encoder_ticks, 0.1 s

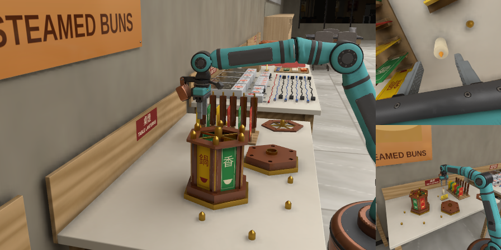R joints -10 22 75 0 83 10, 868 135 157, -1 0 -100, 0 100 0, 58. Camera 417 1602 580, 32 -90 -29, -94 -33 0
1939,2301,2906,2046,2988,2157,58

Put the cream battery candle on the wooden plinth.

1936,2310,2921,2048,2960,2160,58
